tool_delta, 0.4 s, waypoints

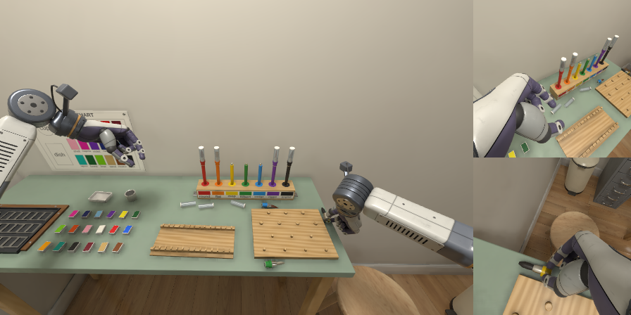R 315 539 448, -34 85 41, 92 40 -5, 2, tips 15 33 124, 16 57 126, 6 43 74, -10 40 65, -21 39 59. L -273 296 449, 56 78 -26, -32 -9 -94, 13, tips 15 -27 124, 15 -66 126, 6 -43 74, -10 -40 66, -21 -39 60. Base. Camera 558, 0 55 84, 100 0 0

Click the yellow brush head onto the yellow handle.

R500500500500500500498t501508498i501494498m500500496r500500495l501500496 L500500500500500500501t500501500i500500500m500500500r500500500l500500500 B500500500
